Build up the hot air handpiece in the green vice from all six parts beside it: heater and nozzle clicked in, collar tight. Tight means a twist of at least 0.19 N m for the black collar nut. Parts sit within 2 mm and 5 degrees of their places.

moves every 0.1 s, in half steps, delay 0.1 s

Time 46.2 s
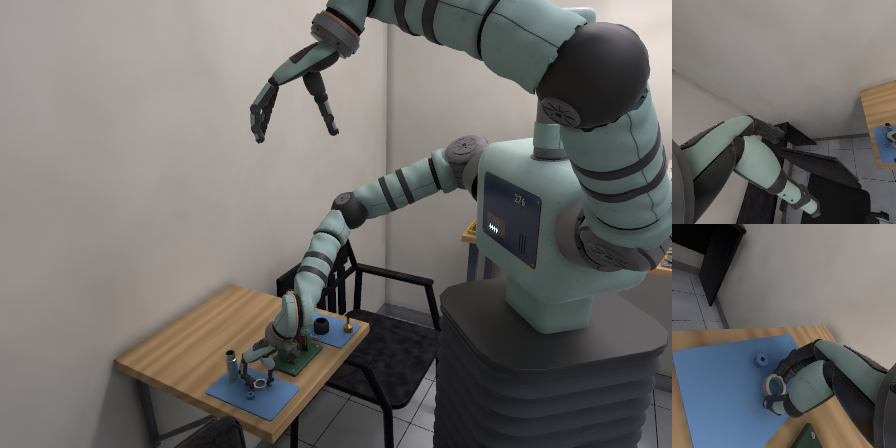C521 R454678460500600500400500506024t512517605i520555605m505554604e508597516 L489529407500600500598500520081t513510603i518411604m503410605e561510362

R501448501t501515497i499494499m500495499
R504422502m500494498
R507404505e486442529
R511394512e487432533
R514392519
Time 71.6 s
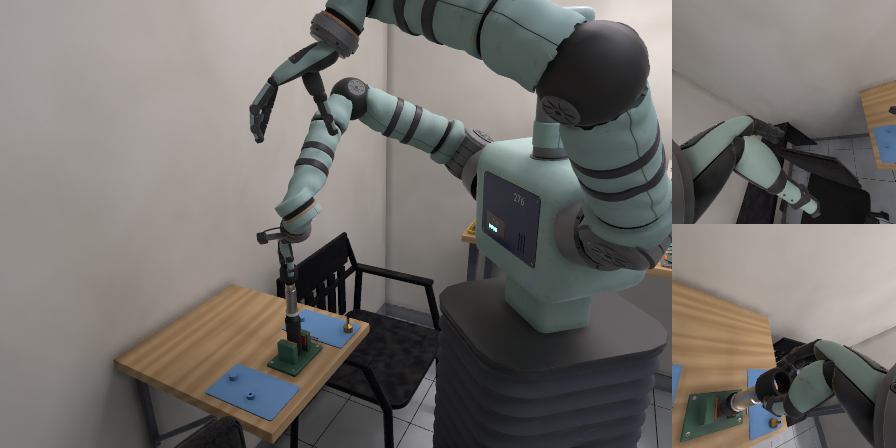C521 R472622486500600500471500596035t512516604i520565605m505564605e510530512 L489529407500600500598500520081t513510603i518411604m503410605e562510362

R504534502491500502500
R505532503487500506500
R504526504483500508500e492524536
R505518506483500508500
R503512506487500506500
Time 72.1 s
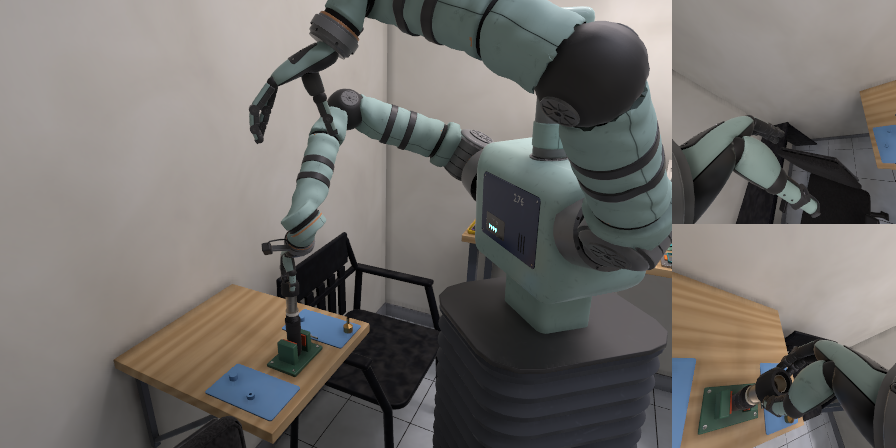C521 R472631486496599489471509595035t512516604i520565605m505564605e508536516 L488529407500600500598500520081t513510603i518411604m503410605e562510362

R503506503
R503502500497500500500
R501500499
R500498497
R500498497503500500500
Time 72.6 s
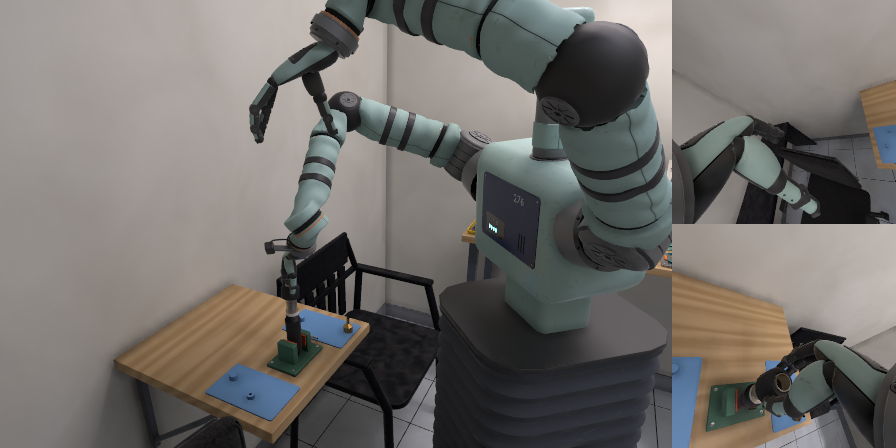C521 R472633486494599484471513595035t512516604i520565605m505564605e508538520 L488529407500600500598500520081t513510603i518411604m503410605e562510362

R501500499504500499500
R501502499510500496500
R501502499514500495500
R503502497519500494500
R503502497519500494500t502514497
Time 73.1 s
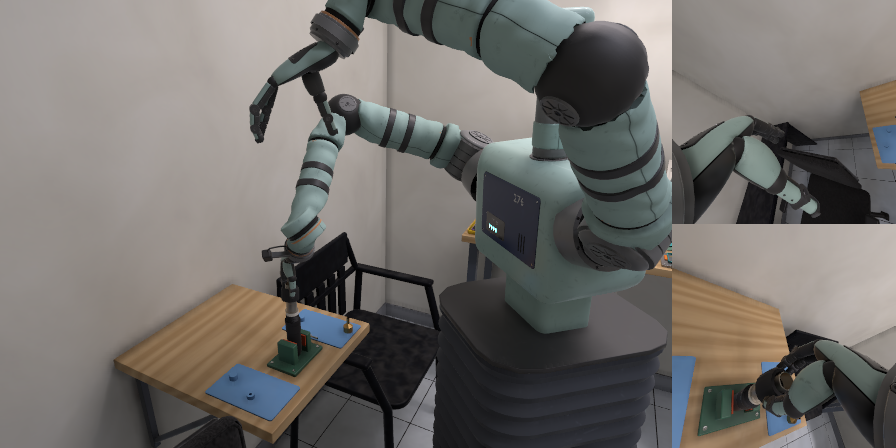C521 R472634486497600493471506596035t512516604i520565605m505564605e507539515 L489529407500600500598500520081t513510603i518411604m503410605e562510362

R501500499512500495500
hold
hold
hold
hold
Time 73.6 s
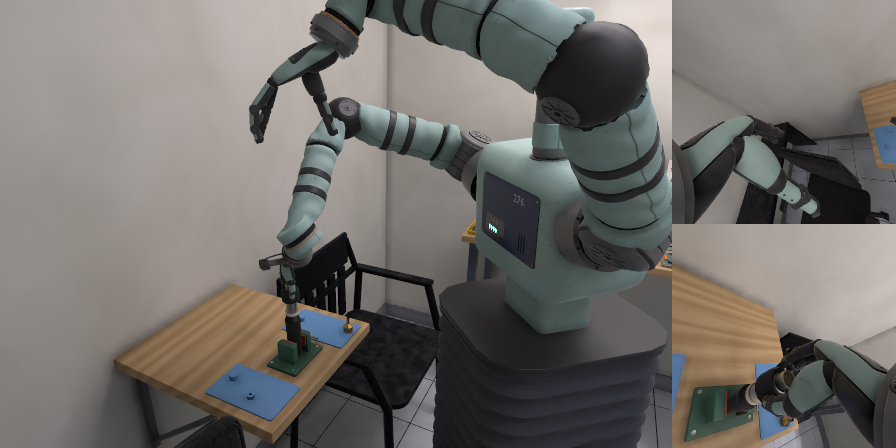C521 R472635486500600501471500596035t513516604i520565605m505564605e506540510 L489529407500600500598500520081t513510603i518411604m503410605e562510362

R501518501
R501538501
R501542501499500501500
R504540502
R504526502
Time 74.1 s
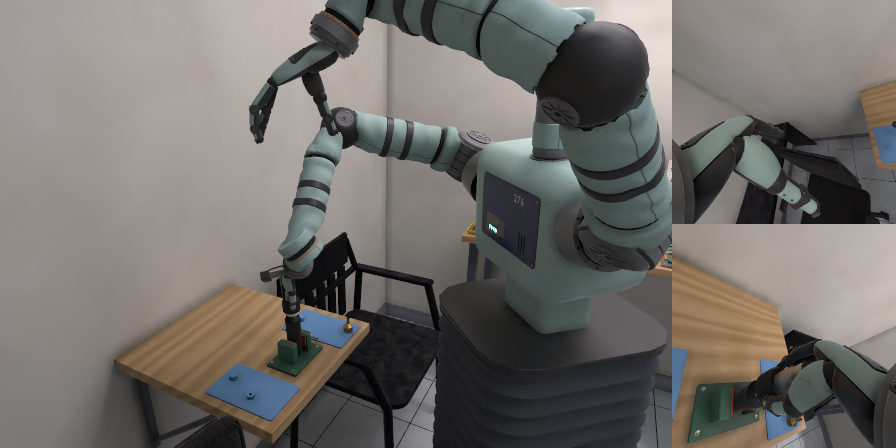C521 R472643486500600500471500596035t513516604i520565605m505564605e505545509 L488529407500600500598500520081t513510603i518411604m503410605e562510362

R501508501
Rt501516497i499492499
Rt501519496i499492499m500492498
R501500501i499491499
Rt501520495
R501498501500502500500t501521494i499490498m500491497
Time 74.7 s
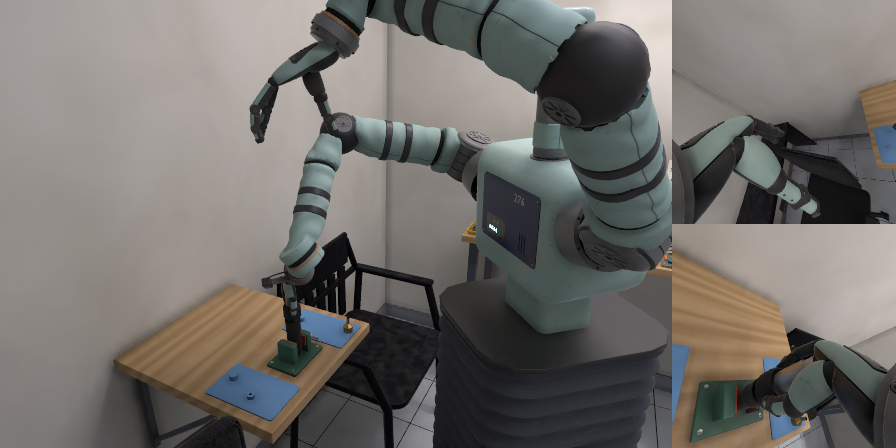C521 R472645486500600500471500596035t513516604i520564605m505564605e504548508 L489529407500600500598500520081t513510603i518411604m503410605e562510362

R501498501500514500500
R501500501500530500500t501521495
R501498501501548501500
R501498501501562501500
R501500501500580500500
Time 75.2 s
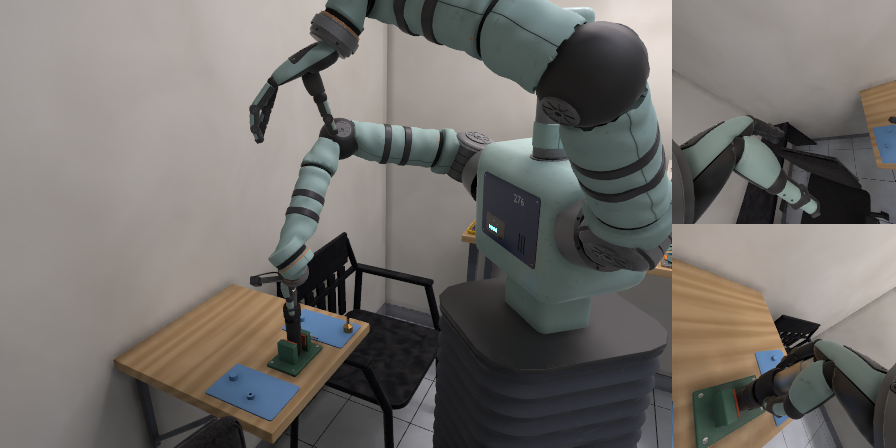C521 R472645486500600501499499600035t512516604i520563605m505564605e504551506 L489529407500600500598500520081t513510603i518411604m503410605e562510362

R503500503500594500500
R503498503500598500500t504522495m500491498
R501500501499600501500
R503500500499600501500
R503500503500600500500
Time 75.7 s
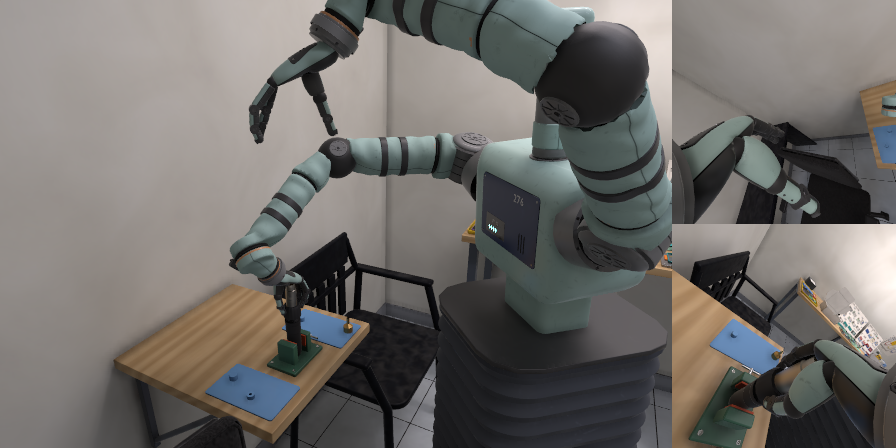C521 R472645486500600500579500561035t512517604i520564605m506564605e502562507 L488529407500600500598500520081t513510603i518411604m503410605e562510362

R503500503500600500500
R504500502499600501500
R504500502499600501500
R503500503500600500500
R504500502500600500500
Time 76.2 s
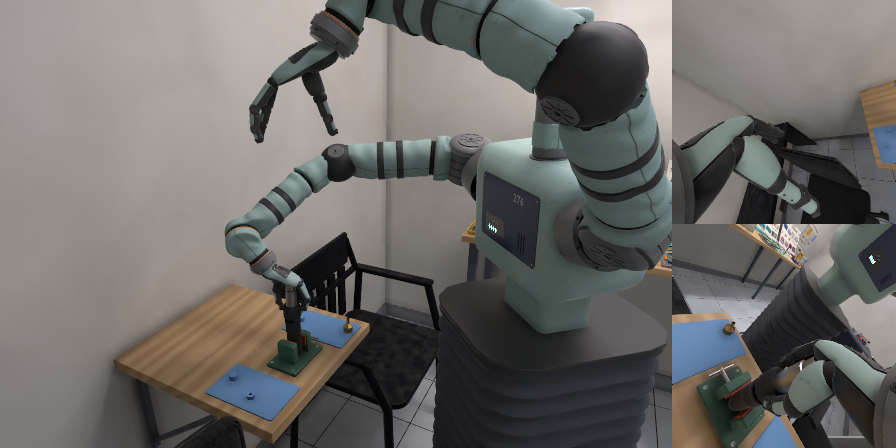C521 R472645486500600500595500470035t512516605i520564605m506564605e503568522 L489529407500600500598500520081t513510603i518411604m503410605e562510362

R504500502499600501500
R504500502499600501500t504521494
R503500500499602501500
R503500500499602501500e534480569
R503500500499600501500
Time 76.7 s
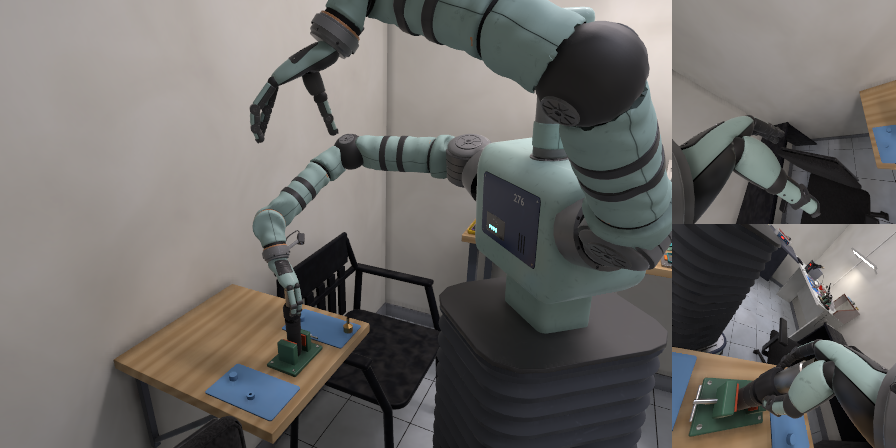C521 R472645486500600501529501404035t513516604i520564605m506564605e510567546 L489529407500600500598500520081t513510603i518411604m503410605e562510362

R503500500499596501500
R504502499499590501500
R506502497497576500500
R506500497497558500500e476406407
R503498497499552501500e481430410
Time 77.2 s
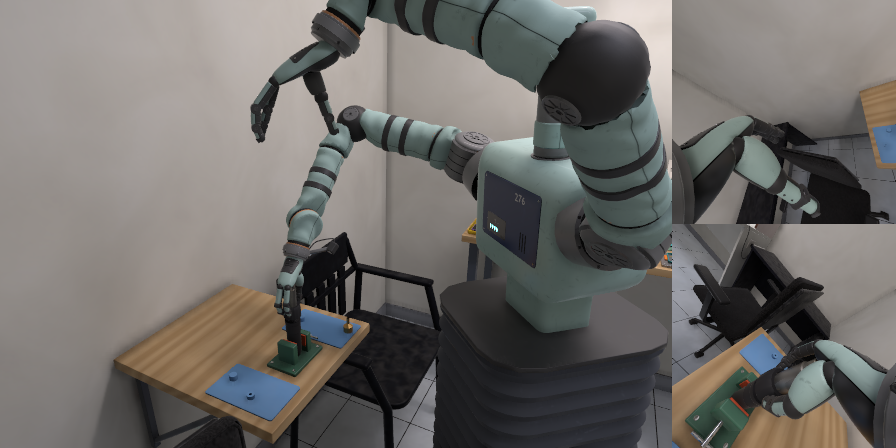C521 R472646486500600500450500414035t513516604i520563605m505563605e513550547 L489529407500600500598500520081t513510603i518411604m503410605e561510362

R500498500500552503500e490464444
R503498500500562503500e492482458
R503498500501576501500e491490460
R503498500501588501500e489504467
R503498500501596501500e487524482
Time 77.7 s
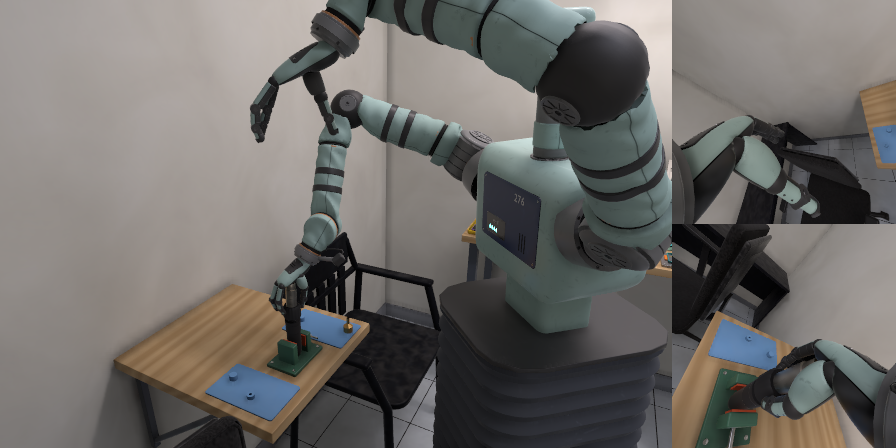C521 R472646486499600499408499460035t514515604i520563605m506562605e510538531 L489529407500600500598500520081t513510603i518411604m503410605e562510362

R503500500501598501500e484542491
R503500500501598501500e482554495
R503500500500600500500
R503500500500600500500
R506502497503592500500e494484388
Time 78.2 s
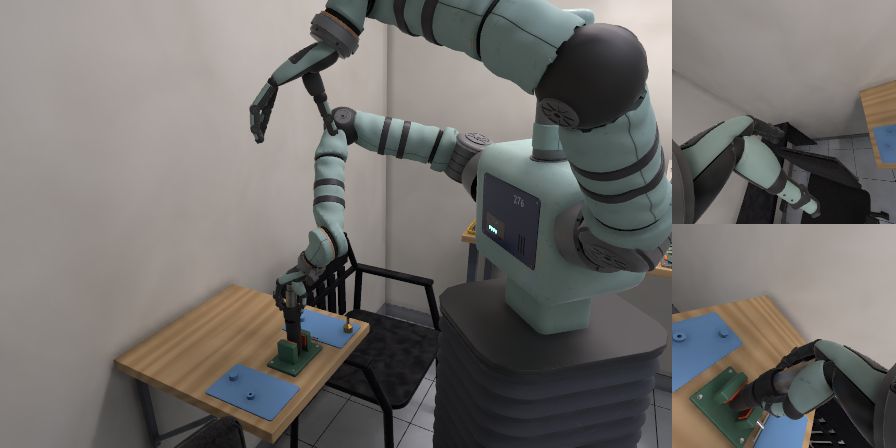C521 R472646486500600499414501552035t514515604i520563605m506562605e506547525 L489529407500600500598500520081t513510603i518411604m503410605e561511362

R504500499503574500500e513452349
R503498500504560502500e522462365
R503496500503548503500e516490416
R501498501501534501500e508504452
R501498501501518501500
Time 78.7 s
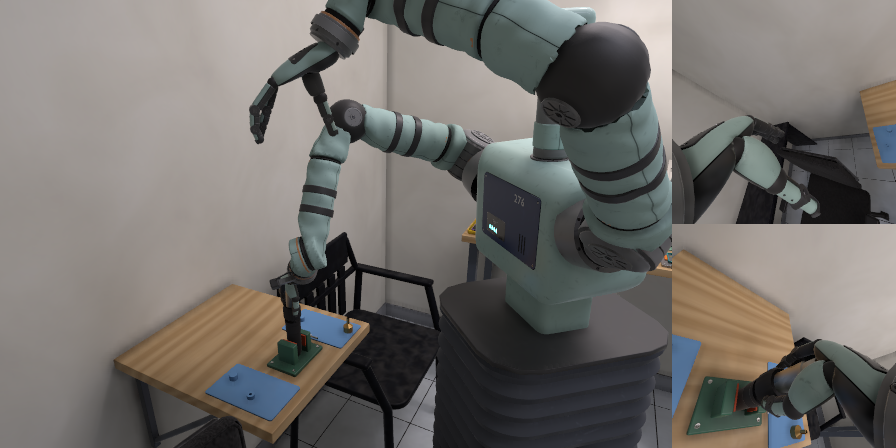C521 R472646486500600500460501592035t513516604i520563605m505563605e508540497 L489529407500600500598500520081t513510603i518411604m503410605e562510362

hold
hold
Rt503521495i498492499m500492498
R501498504t501510498i499496499m500496499
R500496506501498501500t500499500i501500500m500500501
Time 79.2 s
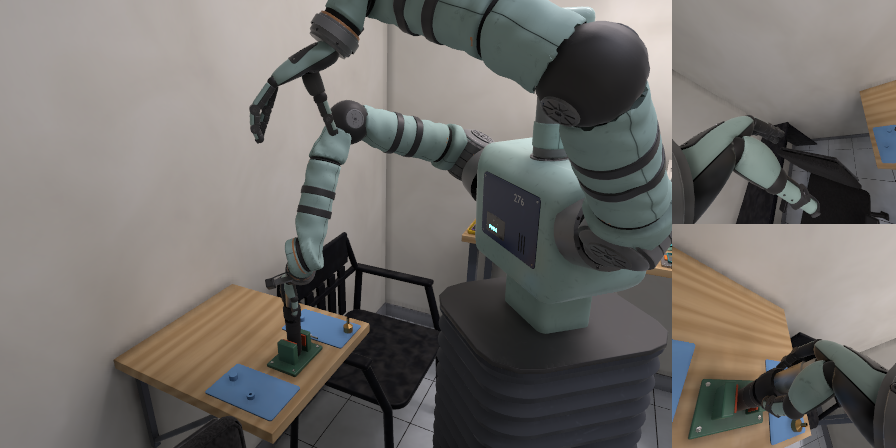C521 R472646486500600500464500593035t513515604i520563605m505563605e508540494 L489529407500600500598500520081t513510603i518411604m503410605e562510362

R501494504501496501500i501501500m500501500
R501494504500494500500t500499500i500502500m500502500
R503496503500482500500i500503500m500503500e496500517
R501496501500468500500t500499500i500504500m500504500e492502534
R503498503500452500500t500497500e488506559
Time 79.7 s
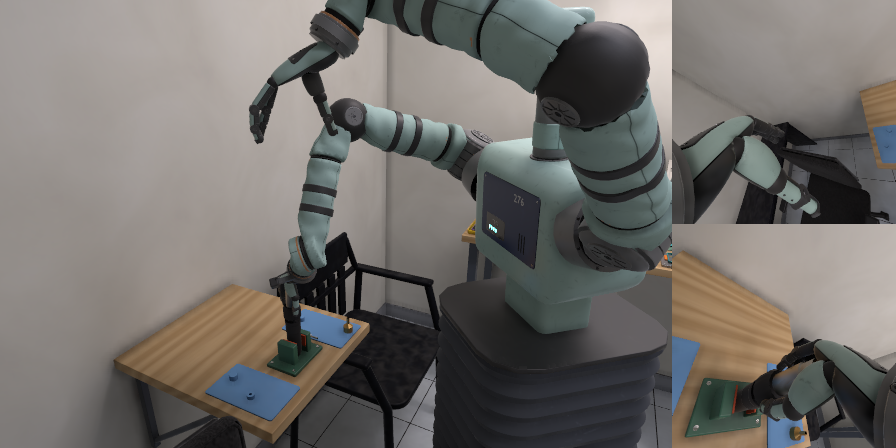C521 R472645486500600500454500589041t513512604i520566605m505565605e508539496 L489529407500600500598500520081t513510603i518411604m503410605e562510362

R503498503500434500500m500502500e485516586
R503498500500414500500m500501500e487530624
R501498499497400500500t499500500m500501500e497552656
R500498500497396500500t500501500e513554652
R500496503499394501500
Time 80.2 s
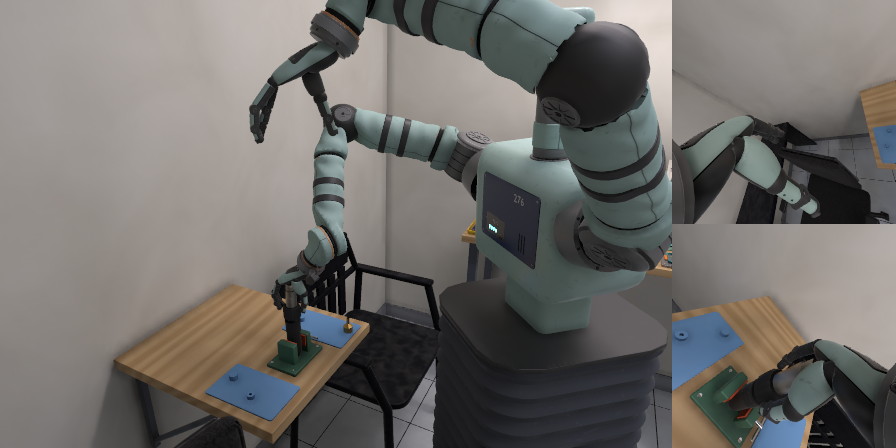C521 R472645486501600501405501532046t513509604i521568605m505568605e506546524 L489529407500600500598500520081t513510603i518411604m503410605e562510362

R501496501497392503500
R504496499497392500500e528496561
R504496499499394499500
R501496499497394500500
R501496499497394500500
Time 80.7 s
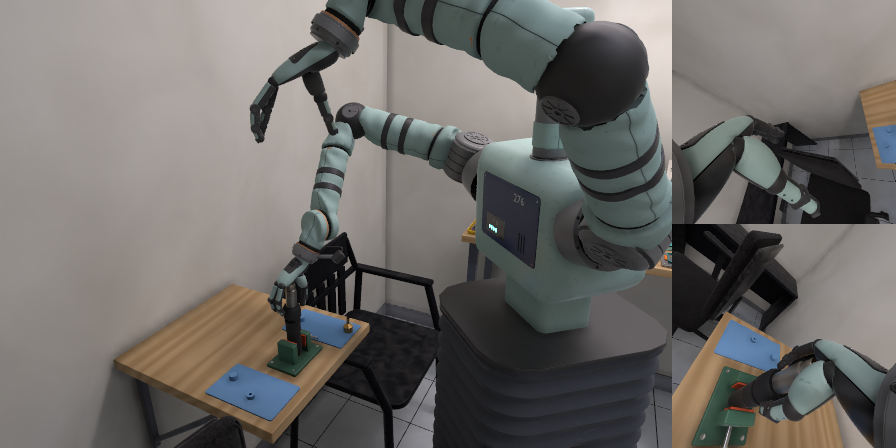C521 R472645486500600501423501436046t513510604i521568605m505569605e513547545 L489529407500600500598500520081t513510603i518411604m503410605e562510362

R501496499499394499500e485488459
R501494499500392500500
R504496502501392499500e481538479
R504496502500394497500e478562485 Le496500501
R504498504501394499500
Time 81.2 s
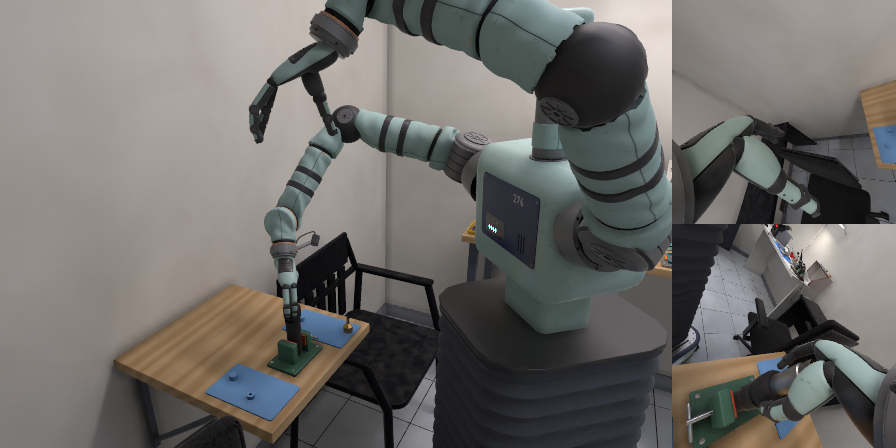C521 R472645486499600500516500401046t513510604i521568605m505569605e509548538 L488529407500600500598500520081t513510603i518411604m503410605e562510362

R503498503501394499500
R503498500501394499500
R503496497501394499500e479542419
R504496496501394499500
R503496497501394499500e493526423
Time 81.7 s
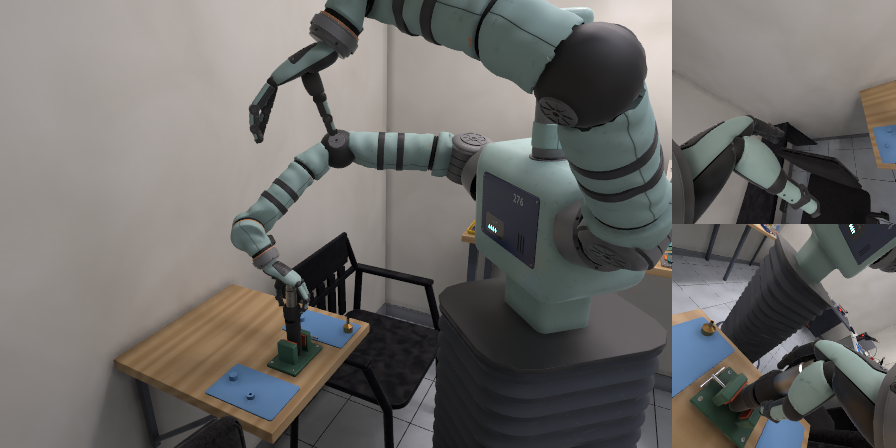C521 R472645487500600500593500463046t513510604i521568605m505569605e503560523 L488529407500600500598500520081t513510603i518411604m503410605e562510362

R501494499501394501500
R504496499501394501500
R504496499503394500500
R503496500501394499500e502484466
R501496501501392499500
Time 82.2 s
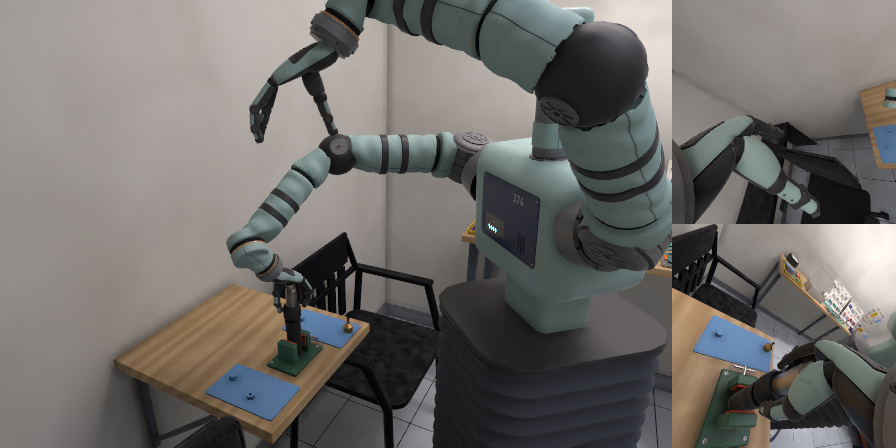C521 R472645487500600500581500559046t513510604i521568605m505569605e502560506 L489529407500600500598500520081t513510603i518411604m503410605e562510362

R501496501501392501500e503468492
R503496500501394501500
R503496500500394500500
R501496501501396499500
R500496500503396500500e506470527
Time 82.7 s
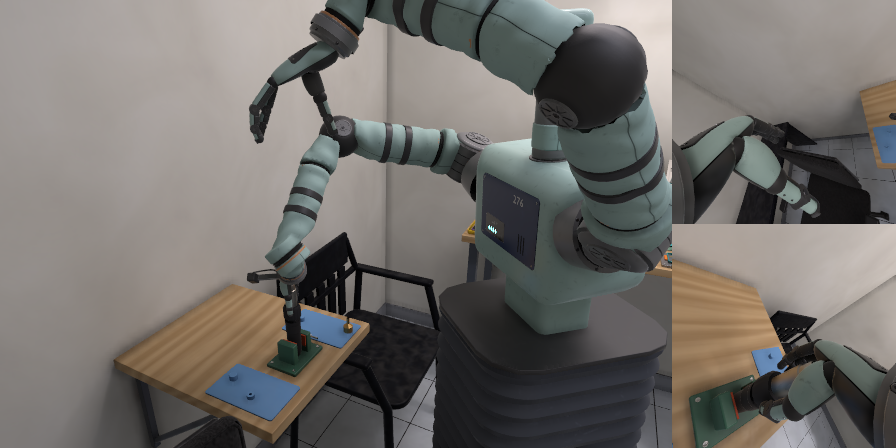C521 R472645487500600500489500599046t513510604i521568605m505569605e504550506 L489529407500600500598500520081t513510603i518411604m503410605e562511362

R501496499500396500500e503482548
R501498499497396500500e505484560
R501500501499396501500
R501498501500396500500e510488566
R503498500499396499500e514512603
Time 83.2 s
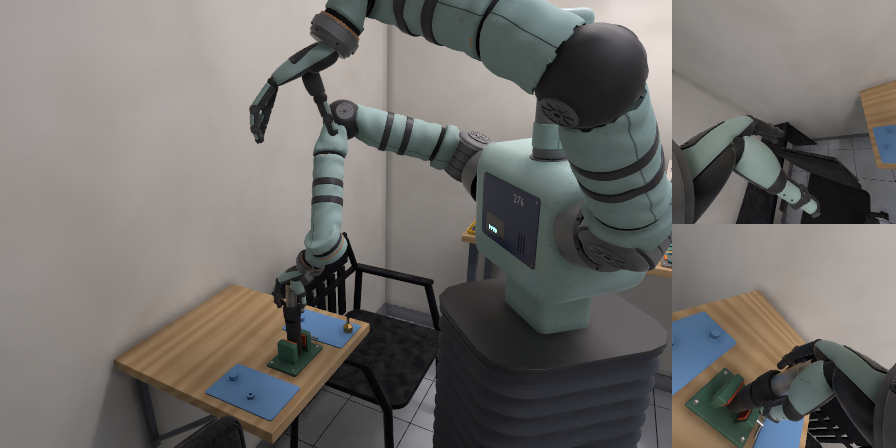C521 R472645486500600500414500552046t513510604i521568605m505569605e506542518 L489529407500600500598500520081t513510603i518411604m503410605e561510362

R503498500499396499500e521540629
R500498503497398500500e530548624
R497496505497410500500e531538595
R500498506499426501500e524528559
R500498503497446503500
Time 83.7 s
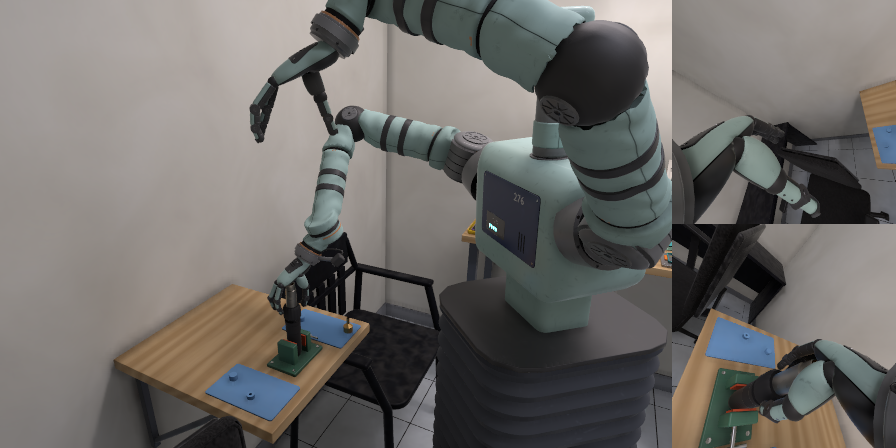C521 R472645486500600501412501452046t513510604i521568605m505569605e512549546 L489529408500600500598500520081t513510603i518411604m503410605e562510362

R497496500497464500500e505500509
R499496499499480499500
hold
hold
hold
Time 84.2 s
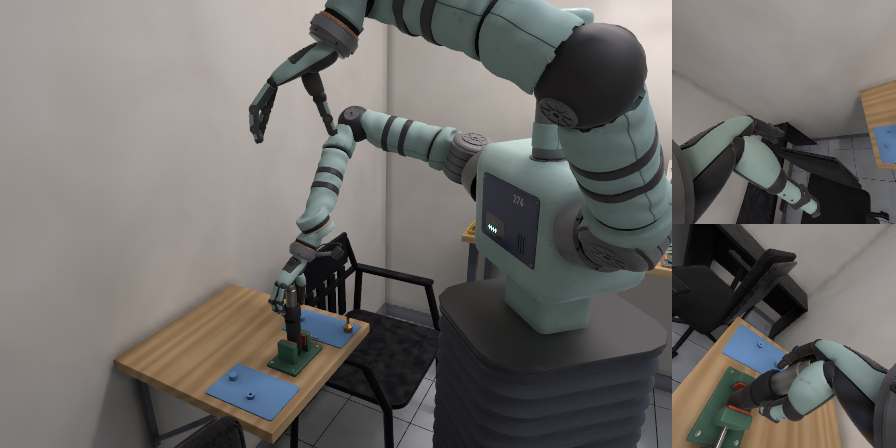C521 R472645486500600500427500432046t513510604i521568605m505569605e514550549 L488529407500600500598500520081t513510603i518411604m503410605e561510362

R501498501500502500500t500506500i499494500m500494500
Rt500511500i499490500m500489500e501512507
R501496499500504500500t500505500i499498500m500498500
Rt500511498i500496499m500497498
R503498500500502500500t501519496i499492499m500494498
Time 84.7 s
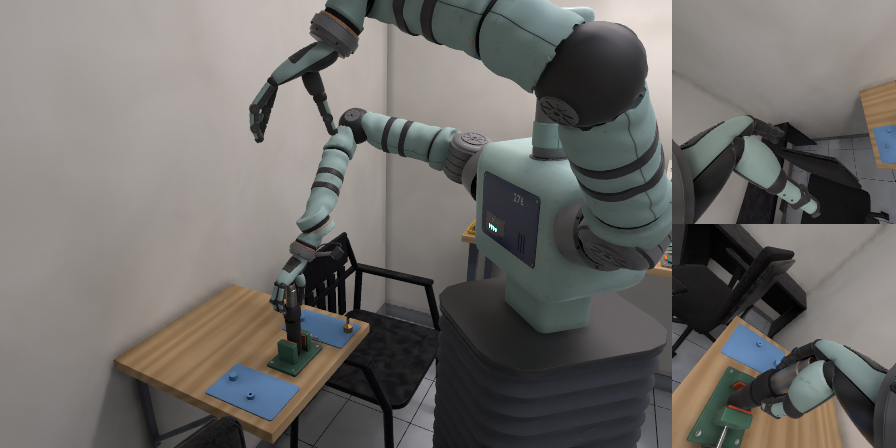C521 R472645486500600500426500433037t513514605i520564605m505563605e515552551 L488529407500600500598500520081t513510603i518411604m503410605e561510362

R503498500500504500500t502520496i499491499m500493498
R501498499500516500500t502520495i499489498m500491498
R501498499500532500500t502520495i499488498
R501498499500548500500
R501498499501564501500t503521495m499491498
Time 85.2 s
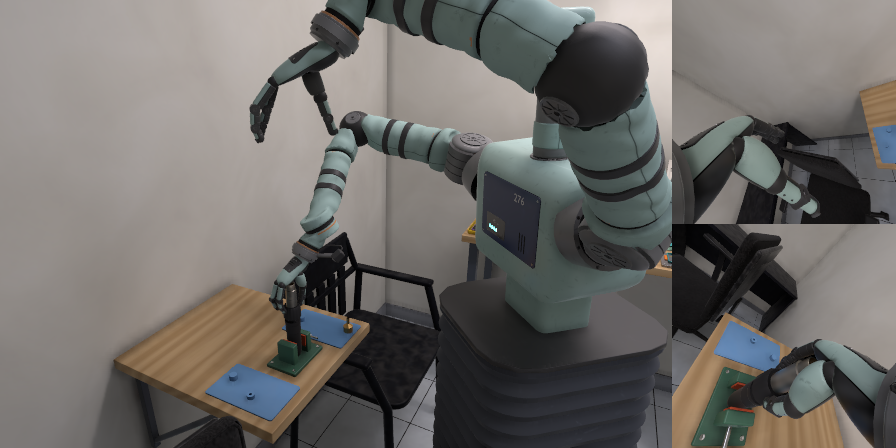C521 R472645486500600500415500448033t512516604i520562605m506562605e515554552 L489529407500600500598500520081t513510603i518411604m503410605e561510362

R500498500501584501500e477514465
R500498500500598500500
R500498500500602500500
R500500500501604501500
R500500500503604500500
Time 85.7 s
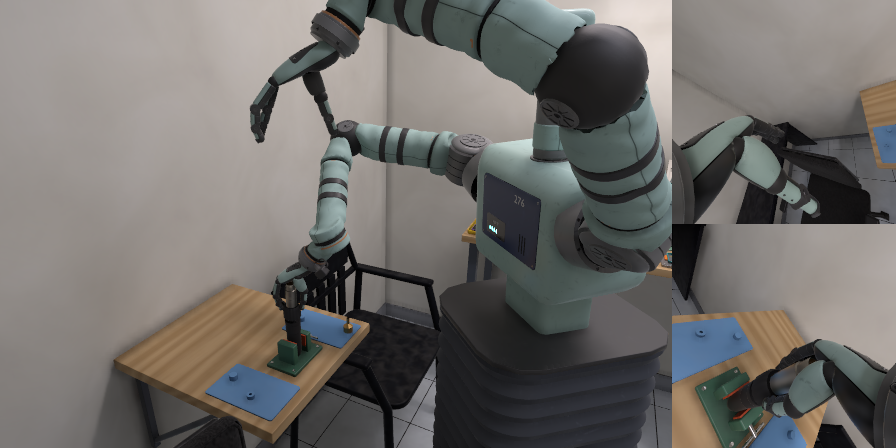C521 R472645486500600499405501530033t512515605i520561605m505561605e509558542 L489529407500600500598500520081t513510603i518411604m503410605e561511362

R501498501503604500500
R500498503501604501500t505522494m500494498
R500498503501604501500
R501498501500604500500
R501498501500606500500
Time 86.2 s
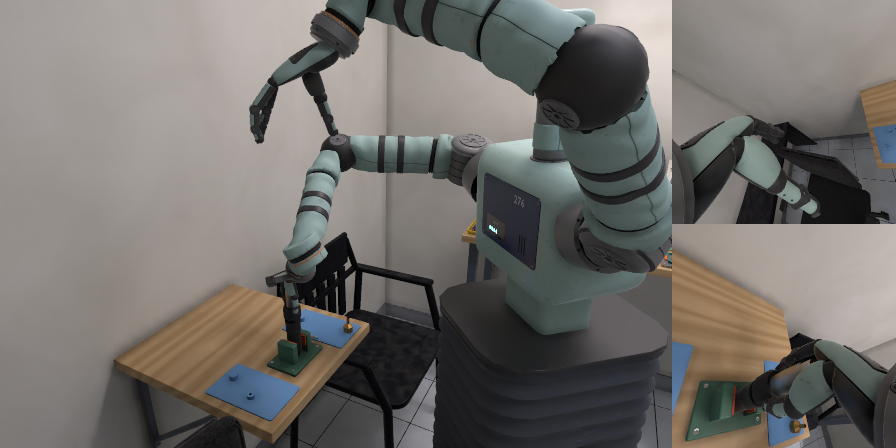C521 R472645486500600500474500597033t511515604i520561605m505561605e503563524 L489529407500600500598500520081t513510603i518411604m503410605e561511362

R500498503500604500500
R500498503500604500500
R503498503500604500500
R503500503500604503500
R501500504500604503500
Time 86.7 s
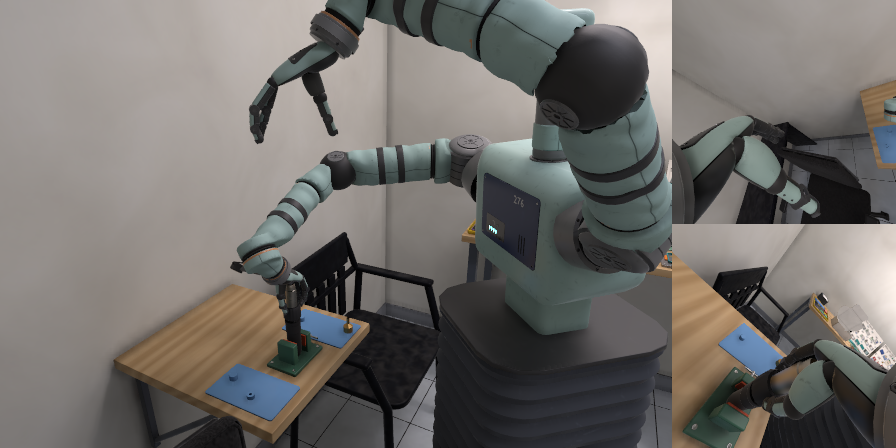C521 R472645486500600500567500574033t512515604i520561605m505561604e502572517 L488529407500600500598500520081t513510603i518411604m503410605e561511362

R501498504499604501500e509548525
R503500503499604501500
R503500503499604501500
R503500503499604501500
R503500503499604501500t506522495
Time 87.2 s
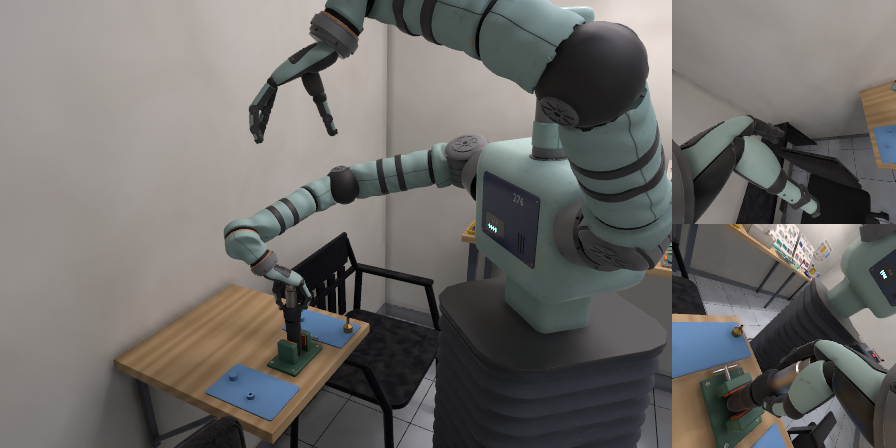C521 R472645486500600501599500484033t512516604i520561605m505561604e505583526 L488529407500600500598500520081t513510603i518411604m503410605e562510362

R503500503499604501500
R504500502499606501500e553570571
R504500502499606501500
R504500502499606501500
R504500502499604501500
